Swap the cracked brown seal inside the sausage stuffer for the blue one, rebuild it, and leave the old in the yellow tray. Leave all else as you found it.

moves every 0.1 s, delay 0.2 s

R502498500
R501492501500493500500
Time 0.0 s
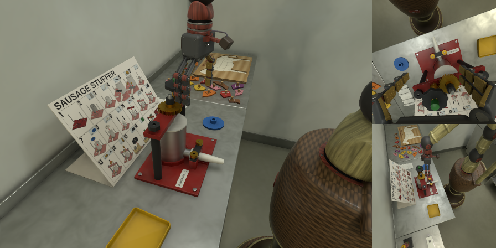C536 R509579398500600500444500417132e594455366

R500482501500481500500
R496472504500467500500
R493467506499455500500
R488467509499447500500
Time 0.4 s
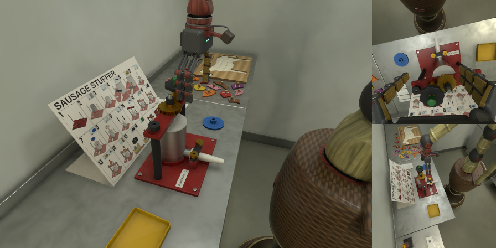C536 R509573398500600500466500406132e595454366

R486471511499445500500
R484473512500444500500
R484474513500444500500
R483474513500447500500
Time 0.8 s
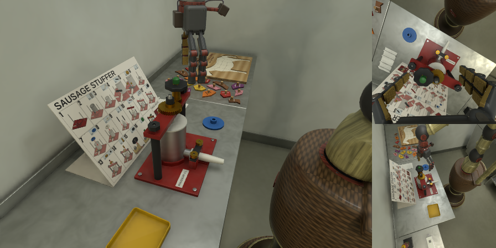C536 R504563402500600499531499405132e595454366

R483476513500451500500
R484484512500460501500
R488496509500471501500
R494503505500484500500
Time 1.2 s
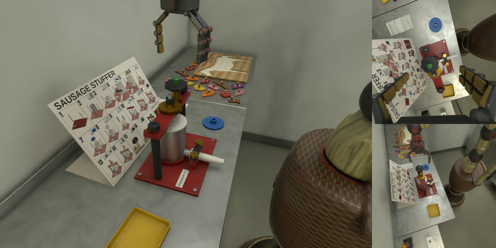C536 R496553407501600500587499450132e590455369

R499502502
R502499501501499501500
hold
hold
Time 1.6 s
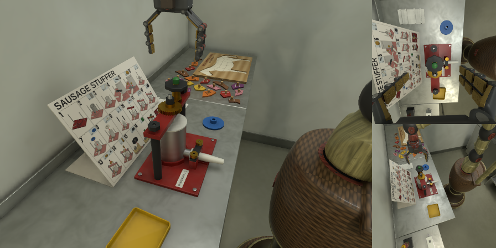C536 R493554409501600500595499469132e587456370

hold
hold
R501499500
hold
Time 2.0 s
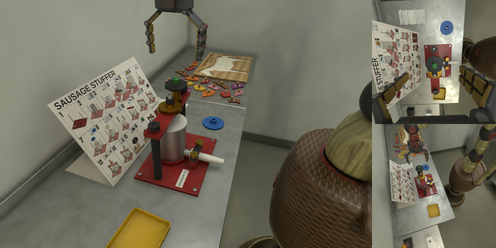C536 R493554409500600500595500469132e587456370

R503497500
hold
R503497500
hold
hold
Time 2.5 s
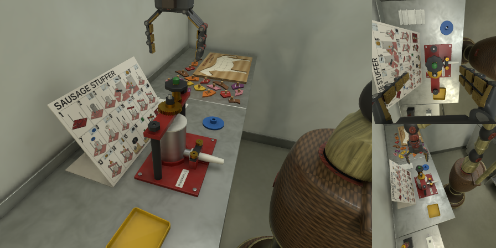C536 R493553409500600500595500469132e587456370

hold
R502503500499500500460
R503510499499500500460
R503524499500500500460
R502534499
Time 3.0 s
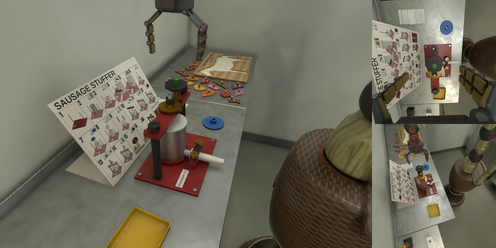C536 R494555408500600499595500469132e587456370

R502534499
R502525500500500500460
R502511501500500501460
R503503500500500501460
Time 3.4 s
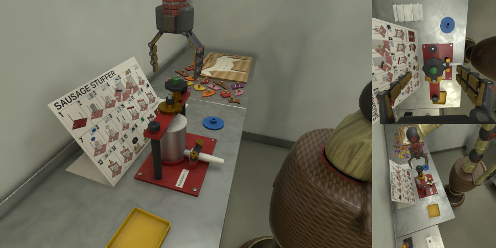C536 R494567408501600500595499469116e584458371

R503498500500500500460
R502498500500500500460
R501499501500500500460
R501499500500500500465
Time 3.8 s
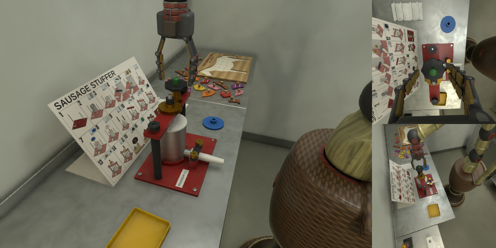C536 R494569408500600500595500469075e583458372

hold
hold
hold
hold
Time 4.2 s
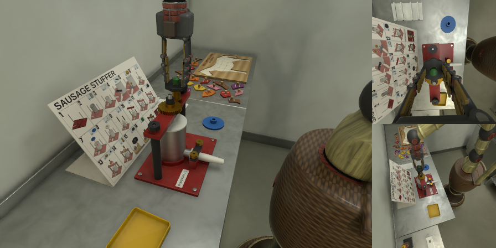C536 R494570408500600500595499469043e583458372

R502498501500500500472
hold
hold
hold
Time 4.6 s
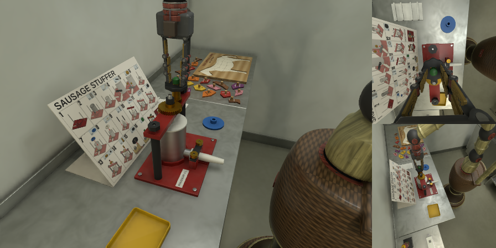C536 R494570408501600500595499469034e583458372

hold
hold
hold
hold
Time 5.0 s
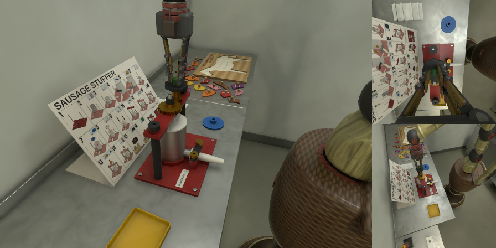C536 R494570408500600500595500469020e583458372

R503492500499500500490
R502481500
R507474502
R516480506
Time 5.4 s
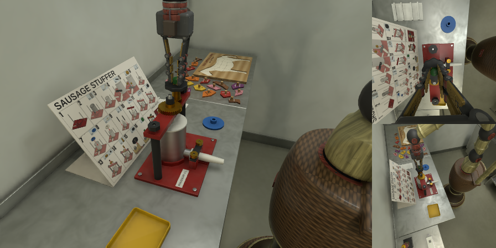C536 R494568408500600499595500469020e583458372

R528494511
R539509515
R545522517
R546529517
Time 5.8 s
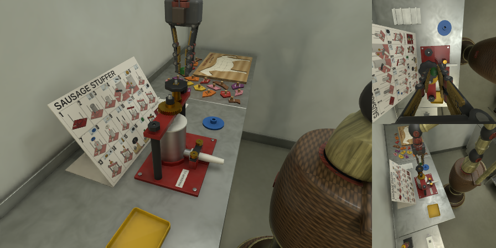C536 R501563411500600499595500469020e589456371

R543533516501501500500
R541537515
R538541513
R534544512
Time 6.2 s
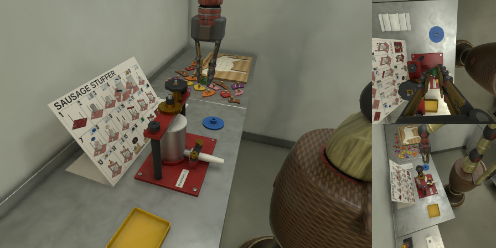C536 R521578419499600499595500468020e597455371

R530547511
R526549510
R522552507
R518553505
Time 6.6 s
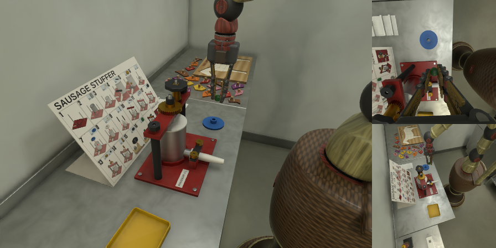C536 R531594423500600499595500468020e596457374

R514554504
R510555503
R507552502
R504547501
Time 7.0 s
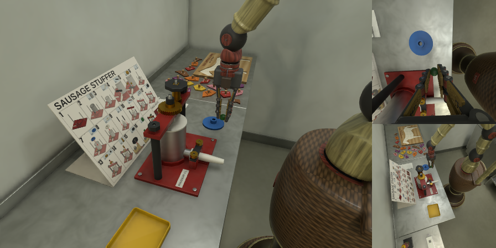C536 R538620425500600499595499468020e585466386

R502536500
R501523499
R501511500
hold
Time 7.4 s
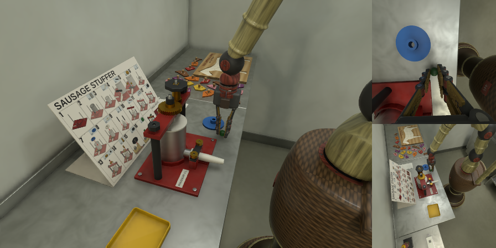C536 R539635426500600499595500468020e578473393

hold
hold
hold
R500499500
R499500500
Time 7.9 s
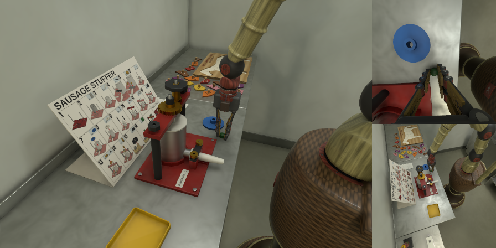C536 R539637426500600500595500468020e577475394

hold
hold
hold
R501499500
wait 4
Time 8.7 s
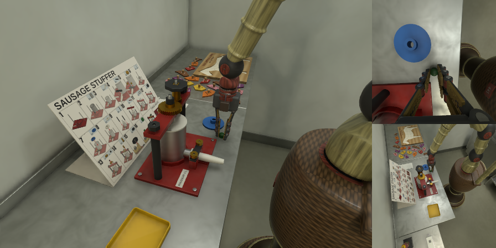C536 R539637426500600500595500468020e576475394

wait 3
R501498500500500500540
R501498500500500500540
R501499500500500500540
R501499500500500500540
R501499500500500500540
R501498500500500500540
R501498499500500500540
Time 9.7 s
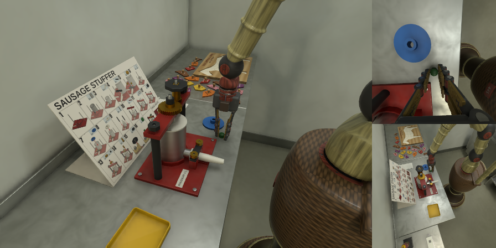C536 R539637426500600500595500468031e576475394

R501498499500500501540
R501499500500500501537
R501499500500500500500
R501499500
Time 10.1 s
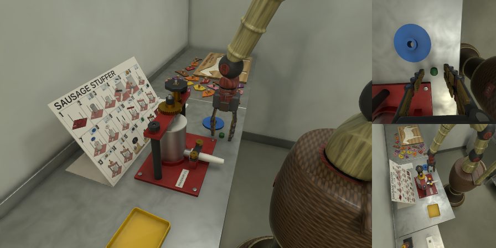C536 R539636426500600500595500468061e577475394

hold
hold
hold
R501496500
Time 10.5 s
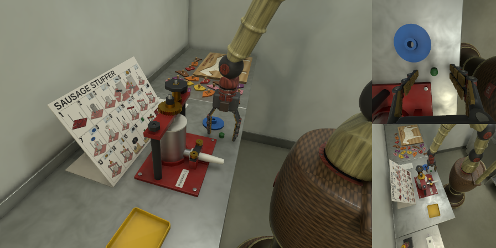C536 R539637426500600500595500469089e576475394

R501486500
R501474500
R500459500
R499450499
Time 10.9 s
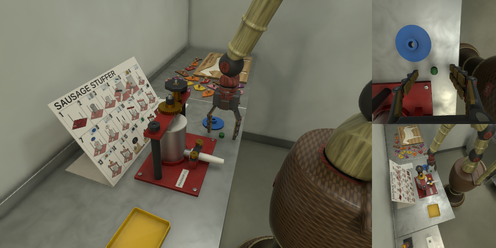C536 R539632426500600500595500469089e579472392

R497444499
R495444498
R492444497
R489445496
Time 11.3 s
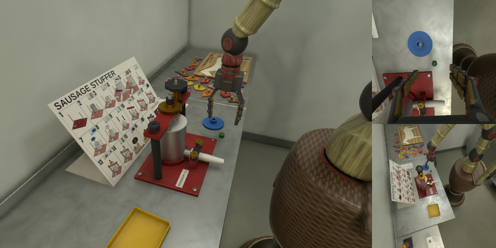C536 R538611425500600500595501469089e590462381

R486445495
R482446494
R478448492499499500500
R473452489
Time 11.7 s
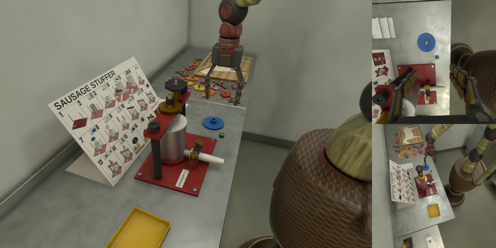C536 R532589423500600500595500468089e599456373

R467457487
R461462486
R457468484
R454474482
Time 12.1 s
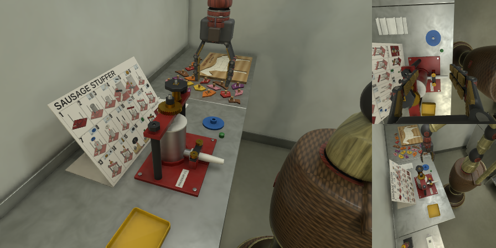C536 R519572418500600500595500469089e599454370

R453481481
R455490482
R464505486
R476518490
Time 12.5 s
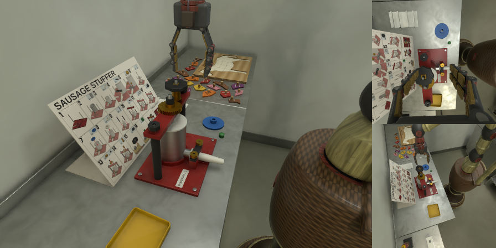C536 R500564411500600500595500469089e589456371

R489525495
R498522498
R502513500
hold
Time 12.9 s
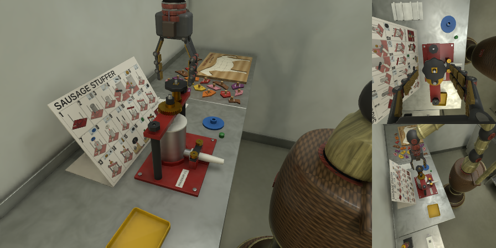C536 R493571408501600500595499469089e583459372

hold
hold
hold
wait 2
R503498501
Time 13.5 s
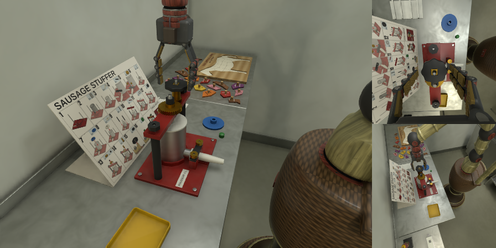C536 R493574408500600499595500469089e582459372

hold
hold
hold
R502499500500500500470
hold
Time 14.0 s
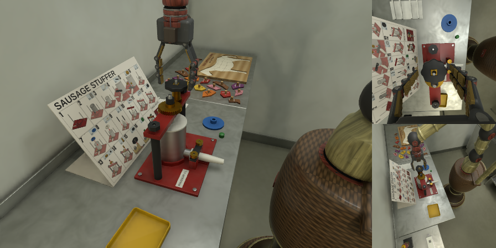C536 R494573408500600499595500469089e582459372

hold
hold
hold
hold
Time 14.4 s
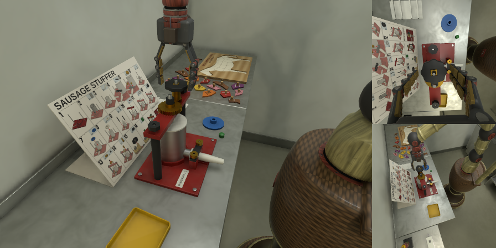C536 R494574408500600499595500469088e582459372

hold
hold
hold
hold
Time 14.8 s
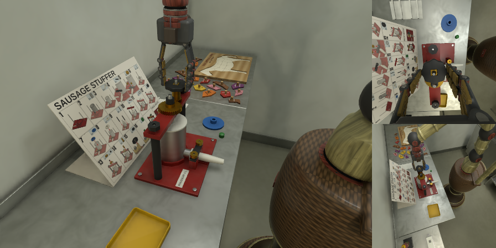C536 R494574408500600499595500469070e582459372

R501495500
R502484500
R503472502
R506466507
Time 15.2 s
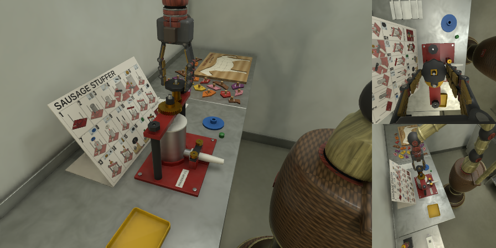C536 R494573408500600499595500469069e582459372

R509471516
R513489529
R517509540
R520525545
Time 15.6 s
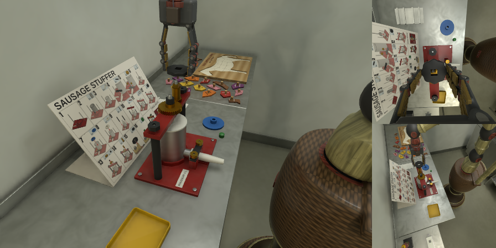C536 R497562414499600499595500469069e586457373

R521531546
R521535543
R520536542
R520538541
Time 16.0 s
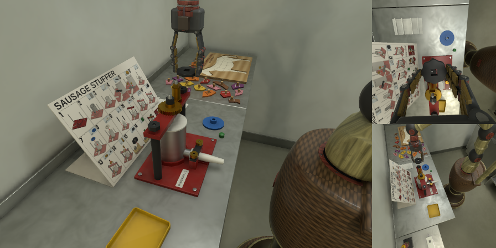C536 R504574432500600498595500469069e584460381

R519540541
R519540540
R519541539
R518541539
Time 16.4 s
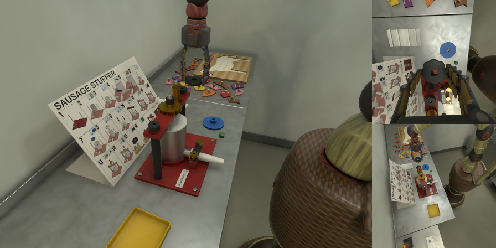C536 R511590449500600498595499469069e579466392

R518542538
R517543537
R516545535
R514548530
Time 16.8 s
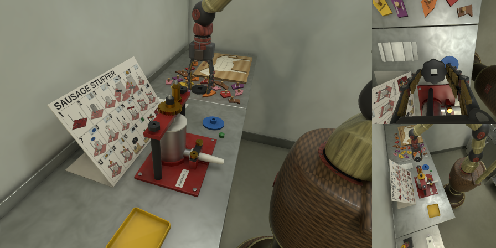C536 R518607465500600498595499469069e575475405

R512550524
R508548516502500500500
R505543508
R502531502
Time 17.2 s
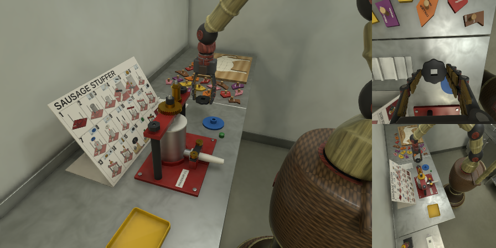C536 R522625475500600498595499469069e572484414

R500518499
R500506498
hold
hold
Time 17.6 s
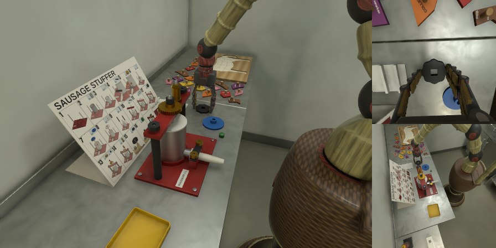C536 R523637477500600500595500469069e569491420

hold
R500500499500500500514
hold
hold
hold
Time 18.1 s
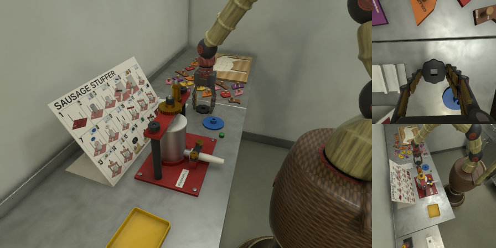C536 R523637477500600500595500469069e569492420

hold
hold
R501495499
R501485498
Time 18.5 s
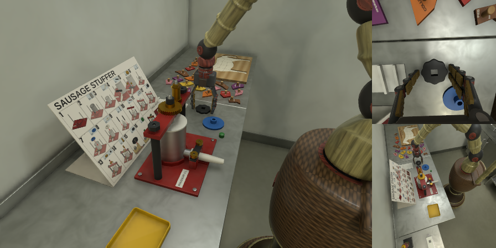C536 R523637477500600500595500469084e569492420

R500472497
R497458492
R494450486
R490448477
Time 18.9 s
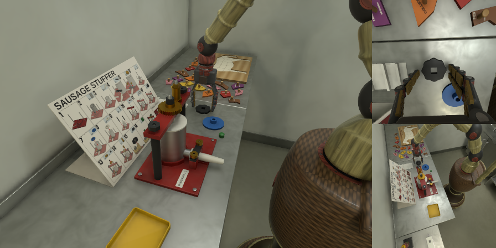C536 R523633476500600500595500469084e570489418

R487451469
R485456463
R483459461
R483461460
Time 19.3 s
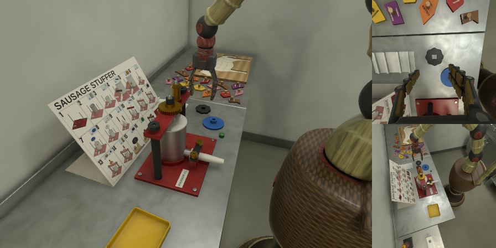C536 R519611466500600501595500469084e575475404

R483461459
R483462458
R483462458
R483463458
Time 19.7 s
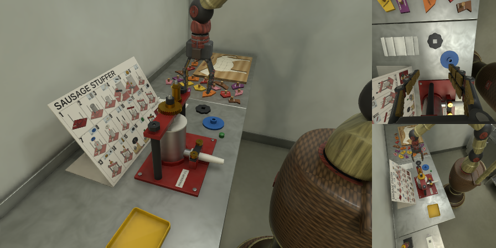C536 R512596450500600501595500469084e579467391

R483464459
R483465458
R482465457
R482467456
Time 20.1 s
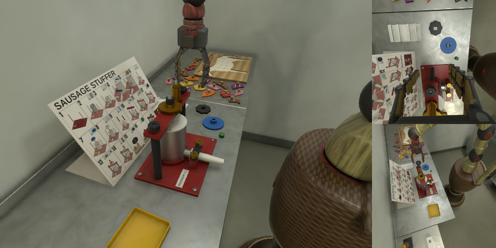C536 R505581433500600501595500469084e582461381

R482470456
R484480460
R486491467
R492510480499500500500
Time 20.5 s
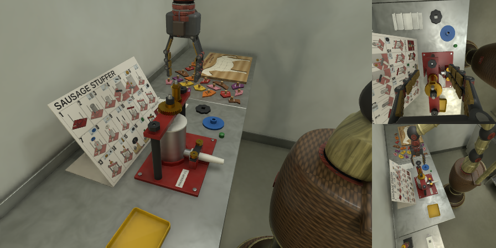C536 R497569415500600501595500469084e585458373

R497524491
R501530498
R502524500
R502513499
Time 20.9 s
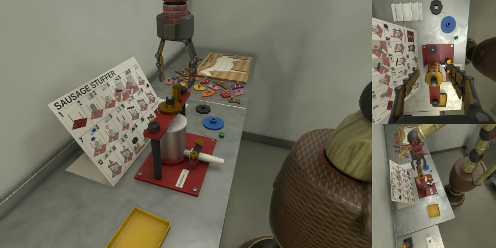C536 R494575408501600500595500469084e581460373

R502503499
hold
hold
hold
